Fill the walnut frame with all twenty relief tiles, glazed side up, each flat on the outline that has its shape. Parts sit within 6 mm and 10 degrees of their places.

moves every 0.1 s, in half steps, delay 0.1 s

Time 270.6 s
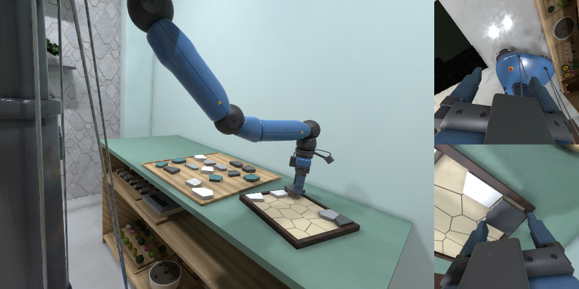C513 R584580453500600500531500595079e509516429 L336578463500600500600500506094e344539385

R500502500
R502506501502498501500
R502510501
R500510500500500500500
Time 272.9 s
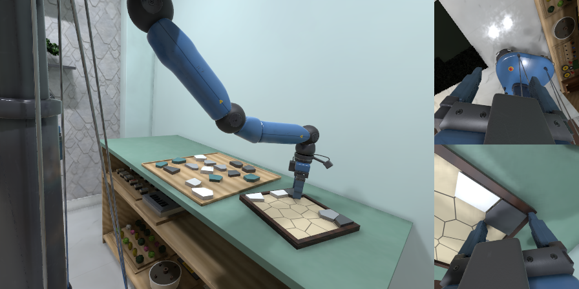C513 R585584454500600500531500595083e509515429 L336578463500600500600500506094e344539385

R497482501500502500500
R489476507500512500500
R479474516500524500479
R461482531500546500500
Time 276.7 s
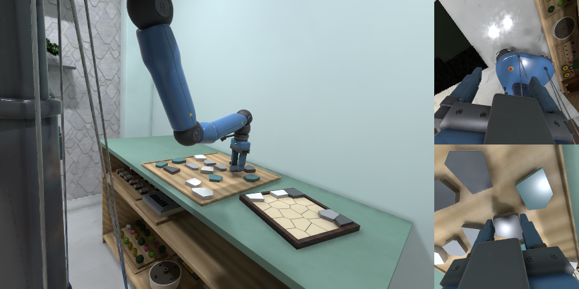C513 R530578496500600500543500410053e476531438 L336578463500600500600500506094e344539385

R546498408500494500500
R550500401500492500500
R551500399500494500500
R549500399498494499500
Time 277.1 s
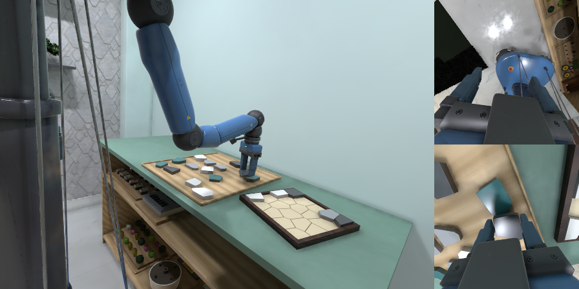C513 R540577477500600501547501412053e477534430 L336578463500600500600500506094e344539385

R551498399498492499500
R550500401500494500500
R544504412500494500500
R537508426
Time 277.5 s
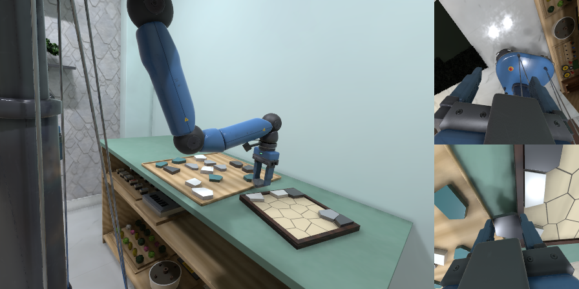C513 R551577455500600501551501414053e479534422 L336578463500600500600500506094e344539385

R526508450498498499500
R515508469498498499500
R507504487
hold
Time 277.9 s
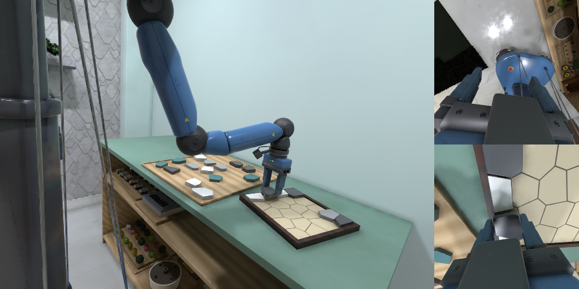C513 R557579443500600500554500416053e482534419 L336578462500600500600500506094e344539385

R500498500
hold
R500500500
R500502500
R500506500500498500500
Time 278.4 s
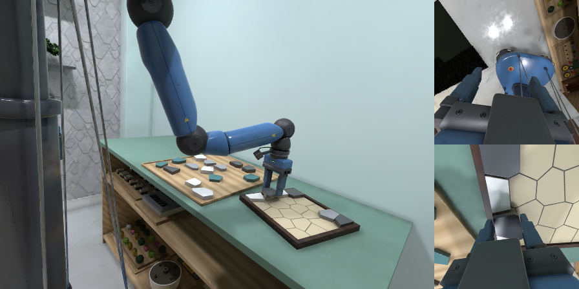C513 R557580442500600500554500416053e482534419 L336578463500600500600500506094e344539385

R500510500
R498512499
R498514499
R500512500
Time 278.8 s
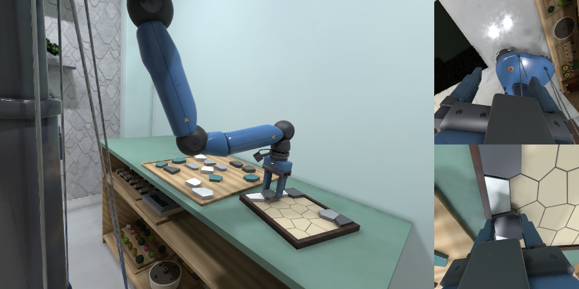C513 R557582442500600500554500416053e482534419 L336578463500600500600500506094e344539385

R501508504
R500506506500500500510
R499502504500500500504
hold
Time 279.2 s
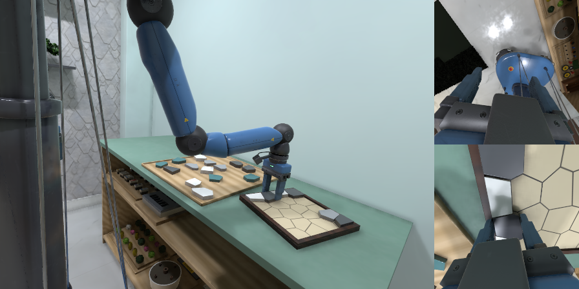C513 R557584443500600500554500416053e481534419 L336578463500600500600500506094e344539385

hold
hold
hold
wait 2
R500492500
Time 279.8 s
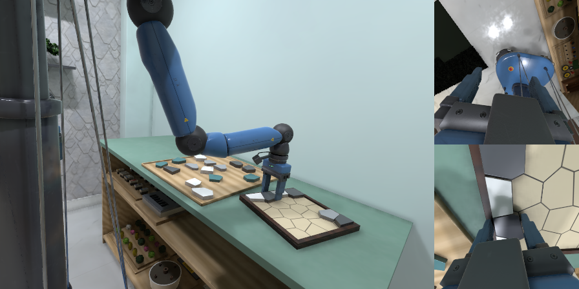C513 R557584443500600500554500416057e481534419 L336578463500600500600500506094e344539385

R497482501
R487474508500504500500
R466474518500508500520
R437484533500514500500
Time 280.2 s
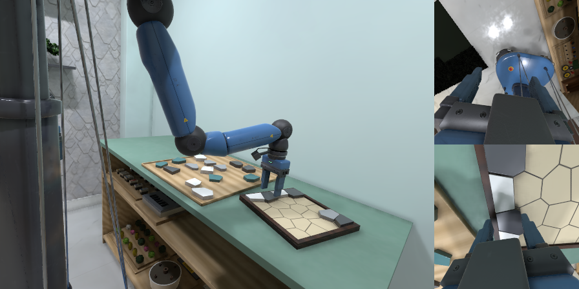C513 R555580444500600500553500415057e481534419 L336578463500600500600500506094e344539385

R411494547500522500500
R394500553500526500500
R388500558500526500500
R386500559501526503500
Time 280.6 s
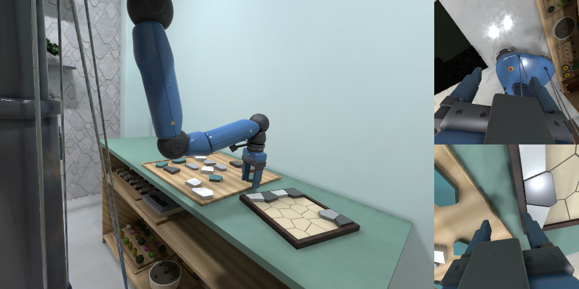C513 R535579455501600500538500407073e468538418 L336578463500600500600500506094e344539385

R386500559501528503500
R386502559502528501500
R387502560502528501500
R386500559501528503500
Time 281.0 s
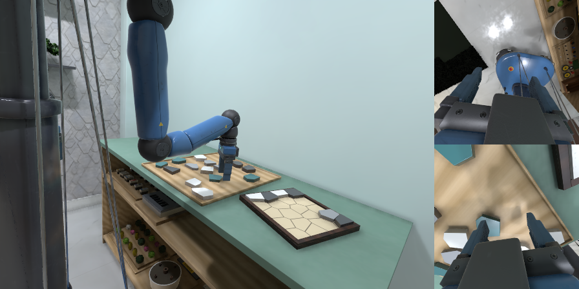C513 R509579468501600500518500402077e455540414 L336578463500600500600500506094e344539385

R386500559499526502500
R386500559499526502500
R387500562502528501500
R387500562502528501500
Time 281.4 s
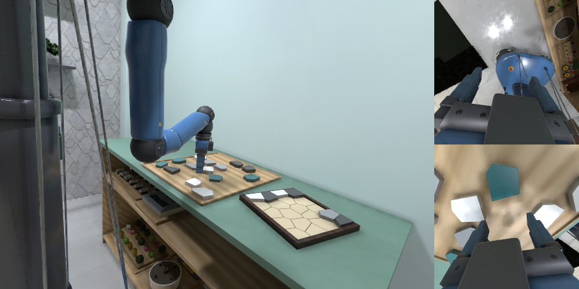C513 R484579480501600499497499400077e450540411 L336578463500600500600500506094e344539385

R385500561501528503500
R385500561501528503500
R387502562501526503500
R400510555502524501500
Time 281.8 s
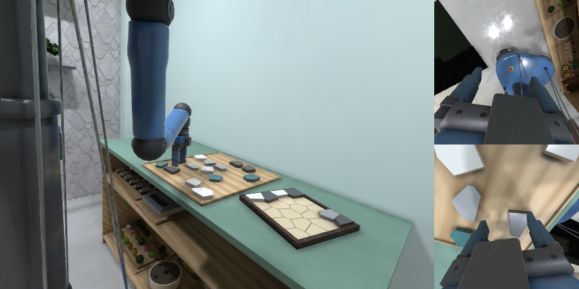C513 R459579493501600500476500403077e450540415 L336578463500600500600500506094e344539385

R416518546502520501500
R439516534501514503500
R465512521501508503500
R483506511501504503500
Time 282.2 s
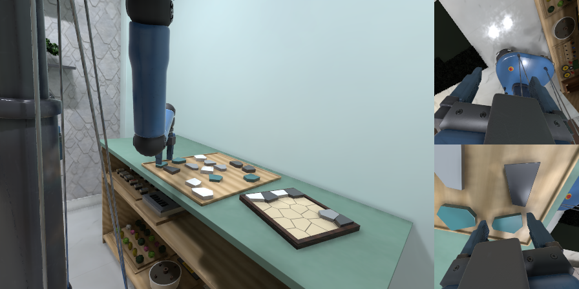C513 R443582502500600500463500407077e449539423 L336578463500600500600500506094e344539385

hold
R500500500500500500500
hold
R500502500
R500512500
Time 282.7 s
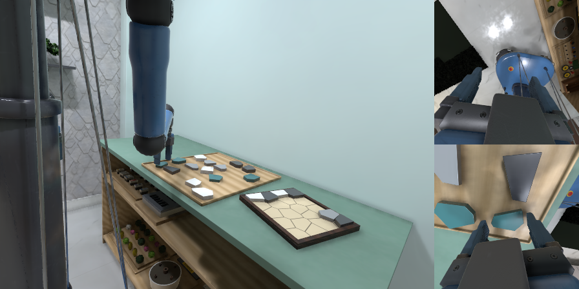C513 R442582502500600500462500407077e448539424 L336578463500600500600500506094e344539385

R501520498
R503516499
hold
hold
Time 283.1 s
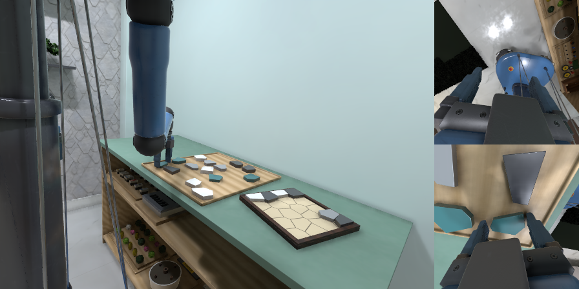C513 R442586502500600500463500407077e448539423 L336578463500600500600500506094e344539385

R498498499500498500481
hold
R500500500500500500500
hold
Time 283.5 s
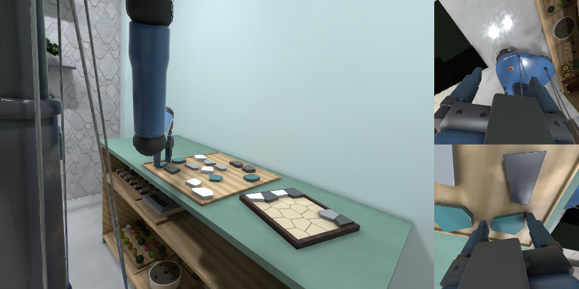C513 R442586502500600500463500407077e448539423 L336578463500600500600500506094e344539385

hold
hold
hold
hold
R500482500
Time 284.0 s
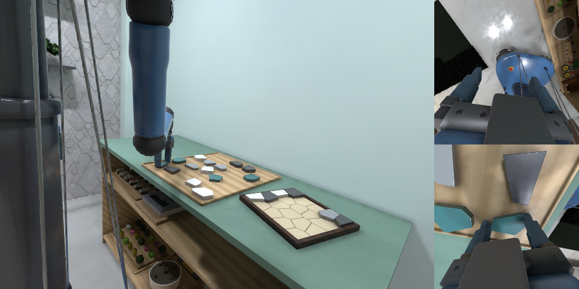C513 R442586502500600500463500407067e448539423 L336578463500600500600500506094e344539385

R503466499
R513462492500492500500
R533466480500482500500
R562478463500466500500
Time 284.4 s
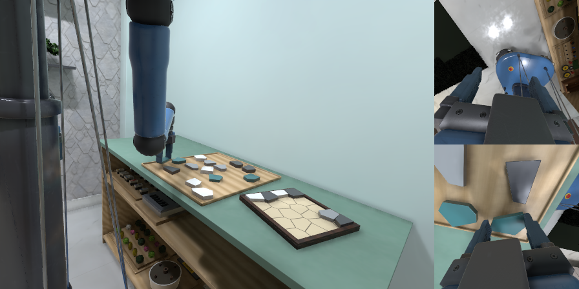C513 R444579501500600500467500405067e448539424 L336578463500600500600500506094e344539385

R589492447500452500500
R606500436498444499500
R611500431499438497500
R613500432499436497500
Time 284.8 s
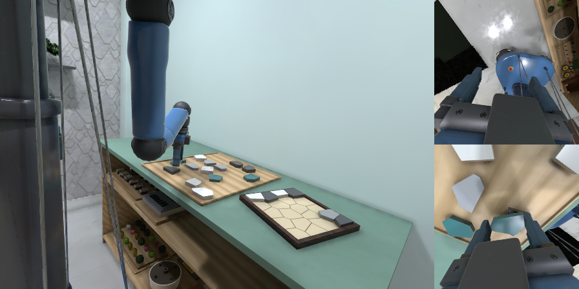C513 R464577489499600500504500400067e450540415 L336578463500600500600500506094e344539385

R613500432499438497500
R616500431499438497500
R616500431498436499500
R616500431498436499500
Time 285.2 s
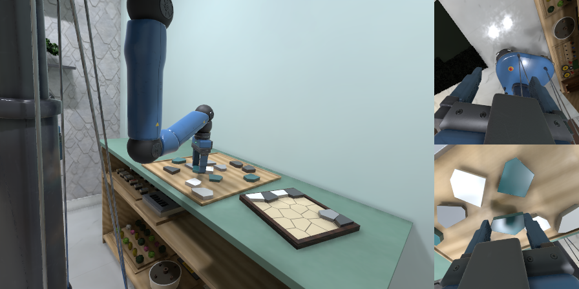C513 R489577474499600500550501413067e449540408 L336578463500600500600500506094e344539385

R616500431499438497500
R616500431499438497500
R616500431499438497500
R616500431499436497500
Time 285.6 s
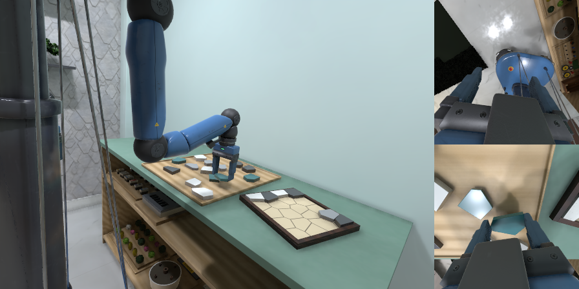C513 R514577459499600500584501446067e452540412 L336578463500600500600500506094e344539385

R616500431499436497500
R618500432498438499500
R618498432498438499500
R617498433499436497500
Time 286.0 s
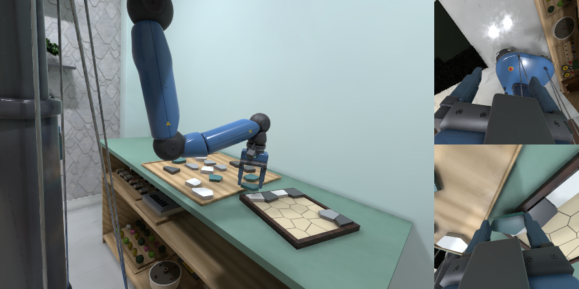C513 R540578444499600500600501491067e465538416 L336578463500600500600500506094e344539385

R615498433501436498500
R616498431501438498500
R615498433499438497500
R604498440499444497500
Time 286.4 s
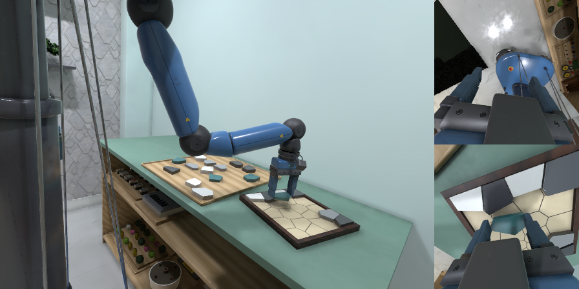C513 R564578429499600500592500538067e485533416 L336578463500600500600500506094e344539385

R586498450499454497500
R561504465499468497500
R537506479498480499500
R518504492500490500500
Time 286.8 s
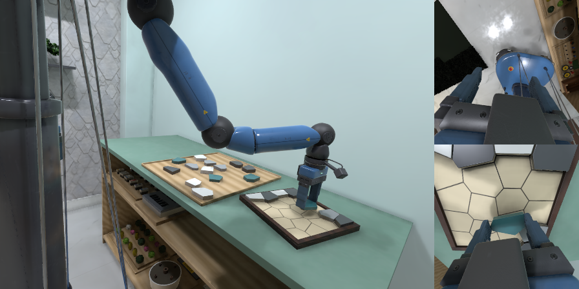C513 R581578420500600500576500565067e500524413 L336578462500600500600500506094e344539385

hold
hold
hold
R500506500
R502512501
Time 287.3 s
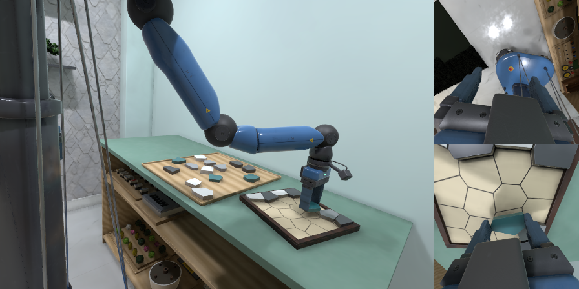C513 R582579419500600500575500567067e503523413 L336578463500600500600500506094e344539385

R502514501
R500512500
R500512500
R500514500
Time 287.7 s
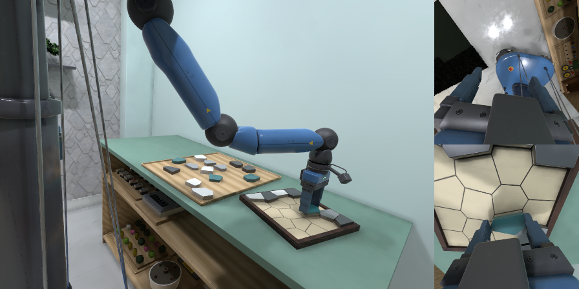C513 R583582419500600500575500567067e503523413 L336578463500600500600500506094e344539385

R500510500
R503504499500500500510
R503502499500500500504
hold
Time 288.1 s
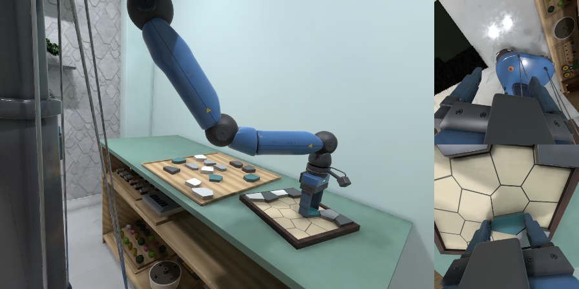C513 R583584419500600500575500567067e503523413 L336578463500600500600500506094e344539385

hold
hold
hold
hold
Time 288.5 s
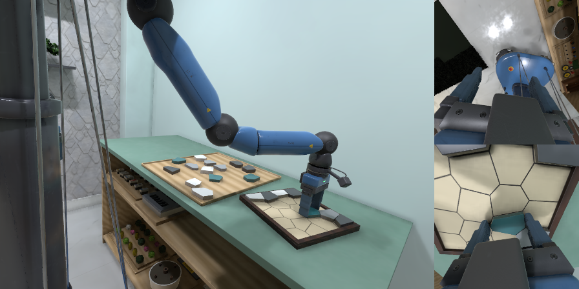C513 R583584419500600500575500567071e503522413 L336578463500600500600500506094e344539385

hold
R500490500
R497478503
R489474513500508500500
R477476528500518500496
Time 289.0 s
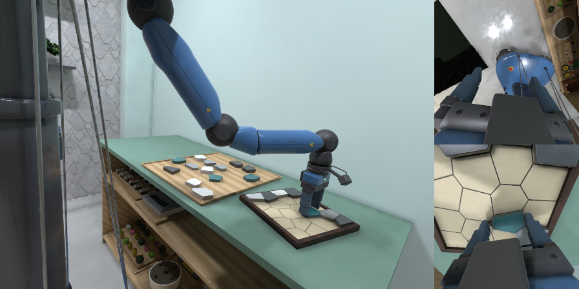C513 R583582419500600500575500567071e503523413 L336578463500600500600500506094e344539385

R458486557500532500500
R441496583500546500500
R428500595500556500500
R423500602500560500500
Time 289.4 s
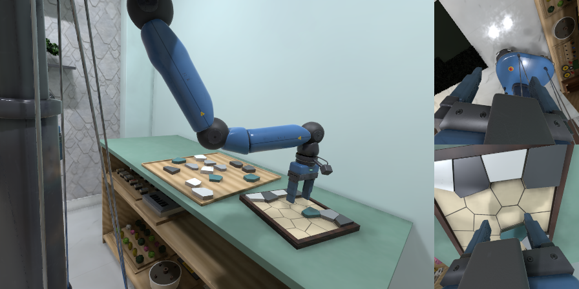C513 R574579431500600500588500547067e495527417 L336578462500600500600500506094e344539385

R423500604500560500500
R423500602502560501500
R423500602502560501500
R423500604501560503500
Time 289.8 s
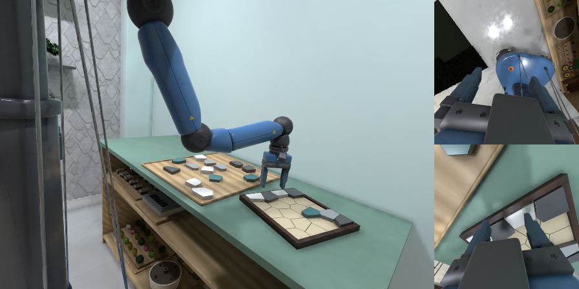C513 R557579453501600500600499503067e483532423 L336578463500600500600500506094e344539385

R423500604501560503500
R423500604500560500500
R423500604500562500500
R423500604502562501500
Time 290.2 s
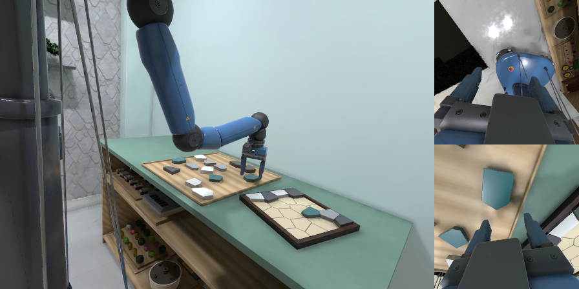C513 R539579476500600499591499459067e476534429 L336578463500600500600500506094e344539385

R424500605502560501500
R425500603502558501500
R433506593502554501500
R445510578502546501500
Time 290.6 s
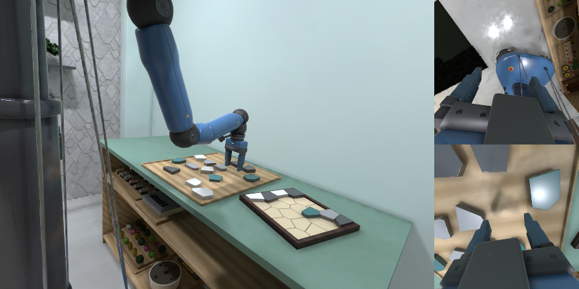C513 R522579499500600499563499423067e473532438 L336578463500600500600500506094e344539385

R462512554502532501500
R476512532502518501500
R490506516502508501500
hold
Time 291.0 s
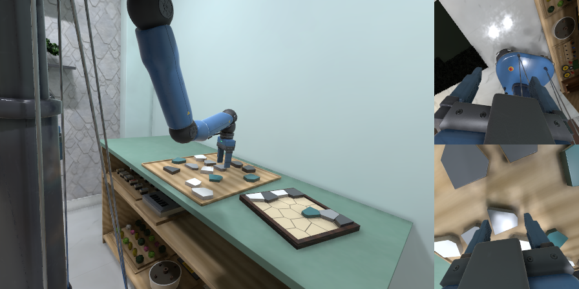C513 R513582511500600500542500409067e471531444 L336578463500600500600500506094e344539385

hold
R501500498
hold
hold
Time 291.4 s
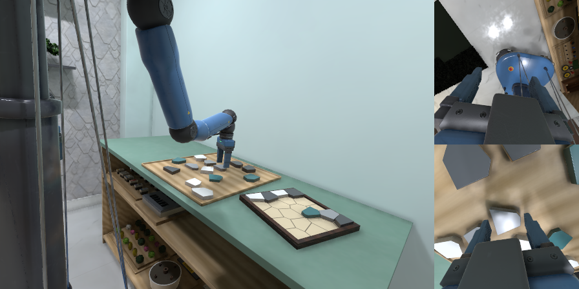C513 R513582512500600500541500409067e471530444 L336578463500600500600500506094e344539385

R500510500
R500520500500500500481
R500516500
hold
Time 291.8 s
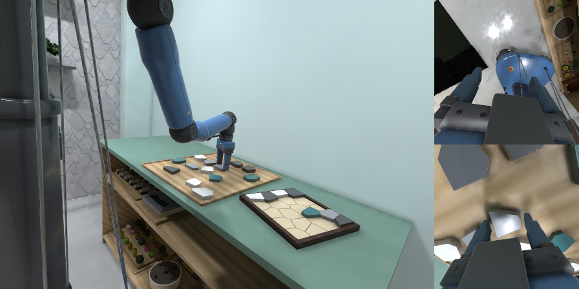C513 R513584512500600500541500409067e471531444 L336578463500600500600500506094e344539385

hold
hold
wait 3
R500482500
R501466496500498500500
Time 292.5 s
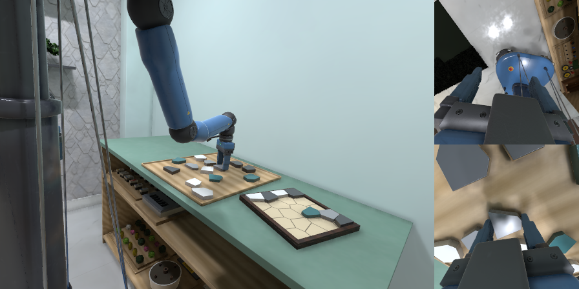C513 R513585512500600500541500409057e471531444 L336578463500600500600500506094e344539385

R506462483500492500500
R513466464500482500500
R527478431500462500500
R537492401497446501500
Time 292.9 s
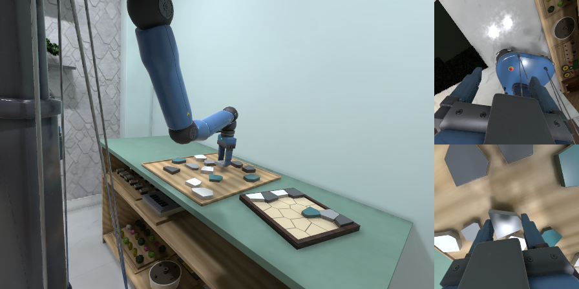C513 R514577508500600501547500412057e471531442 L336578463500600500600500506094e344539385

R544498384497438501500
R549500375500434500500
R548500373500432500500
R548500373498432499500
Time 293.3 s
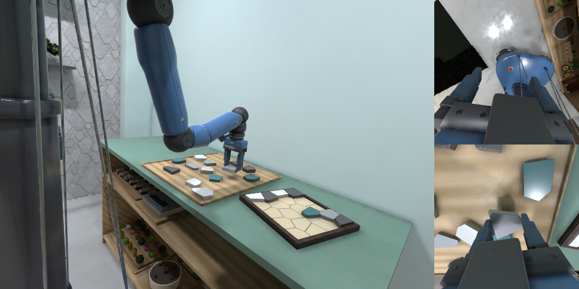C513 R524576484499600501581501442057e469536429 L336578463500600500600500506094e344539385

R549500373498430499500
R549502373498430499500
R549500373499432497500
R547500374499434497500
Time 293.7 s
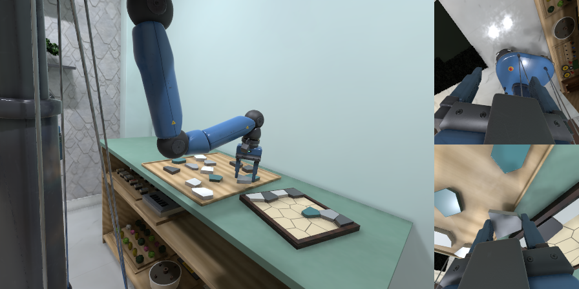C513 R534576456499600500600501491057e467538419 L336578463500600500600500506094e344539385

R544502388498440499500
R537506407498448499500
R525510435498464499500
R516510461498478499500
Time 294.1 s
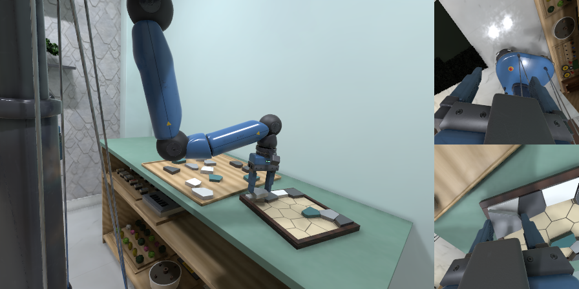C513 R544577432500600500594500535057e469538414 L336578462500600500600500506094e344539385

R509506482
hold
hold
hold
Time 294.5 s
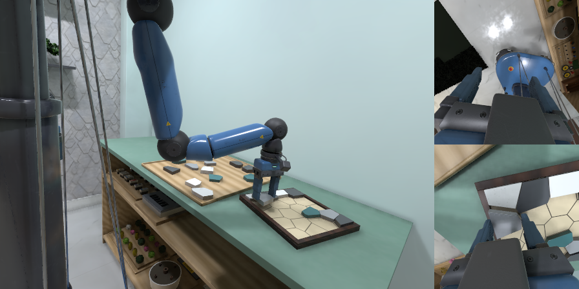C513 R546579427500600500590500544057e469538413 L336578463500600500600500506094e344539385

R500502500500498500500
R500506500
R498510499
R498510499
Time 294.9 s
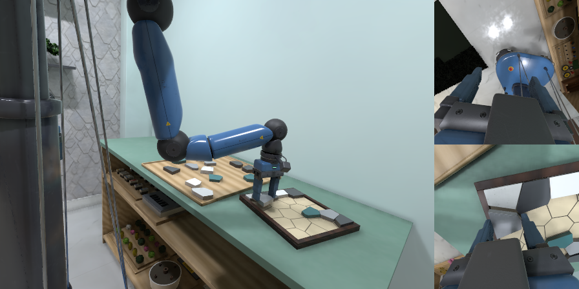C513 R546580427500600500589500545057e469538413 L336578463500600500600500506094e344539385

hold
hold
hold
R502506501
R502510501
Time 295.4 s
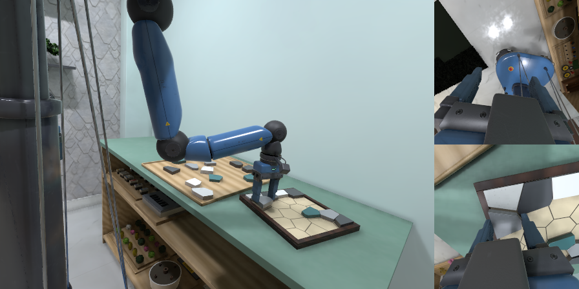C513 R546581426500600500589500545057e469538413 L336578463500600500600500506094e344539385

R500506500
hold
hold
hold
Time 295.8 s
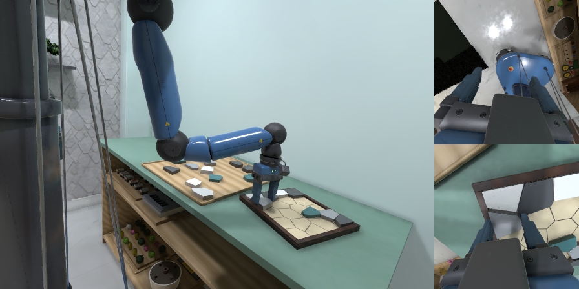C513 R546582427500600500589500545057e469538413 L336578463500600500600500506094e344539385

R497500503
R496502505500500500510
R497502503500500500504
hold
hold
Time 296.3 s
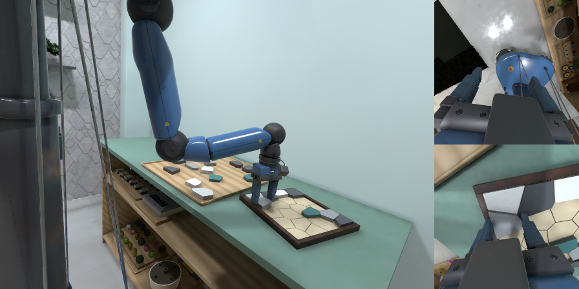C513 R545583427500600500589500545057e468538413 L336578463500600500600500506094e344539385

R500500500
hold
hold
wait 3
R500490500
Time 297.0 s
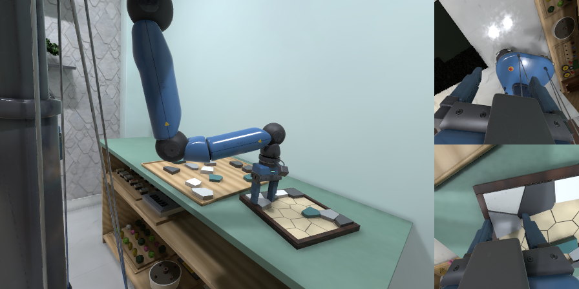C513 R545583427500600500589500545061e468538413 L336578463500600500600500506094e344539385

R497482501
R490480511500496500500
R477484528500490500512
R454490552500482500500
